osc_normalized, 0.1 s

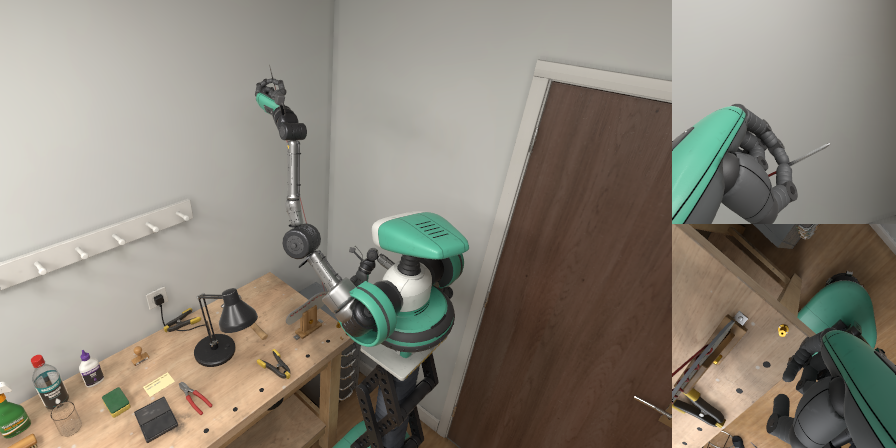R 351 -93 179, 1 93 -37, 6 -37 -93, 6, tips 18 32 106, 18 62 108, 6 44 74, -10 40 66, -22 40 59. L 511 123 1098, 48 -71 51, -85 -52 8, 0, tips 17 -39 106, 19 -52 108, 7 -45 63, -10 -43 56, -22 -42 51. Base. Camera -566 968 1406, 58 -62 -52, -72 -70 3

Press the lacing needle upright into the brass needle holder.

[0.000, 0.000, 0.000, 0.000, 0.000, 0.000, 0.87, 0.000, 0.000, 0.000, 0.000, 0.000, 0.000, 0.000, 0.000, 0.000, 0.000, 0.000, 0.000, 0.000, 0.000, 0.000, 0.000, 0.000, 0.000, 0.000, 0.000, 0.000, 1.00, 0.000, 0.000, 0.000, 0.000, 0.000, 0.000, 0.000, 0.000, 0.000, 0.000, 0.000, 0.000, 0.000, 0.000, 0.000, 0.000, 0.000, 0.000]
